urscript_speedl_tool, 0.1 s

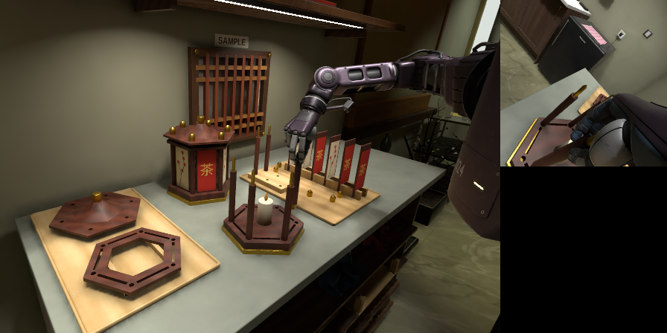R 139 243 679, -2 100 -2, -60 -3 -80, 8, tips 13 29 104, 20 47 105, 6 52 105, -8 36 47, -18 35 42. Base. Camera 446, 2 37 93, 100 -6 0

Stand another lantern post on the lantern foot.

speedl(in_tool([0.057, 0.045, 0.038, -0.02, -0.06, -0.24]), a=5)
rq_move(255)
set_thumb([0.000, 0.000, 0.000])
set_index([0.000, 0.000, 0.000])
set_middle([0.000, 0.000, 0.000])
set_ring([0.000, 0.000, 0.000])
set_little([0.000, 0.000, 0.000])
set_base([0.000, 0.000, 0.00])
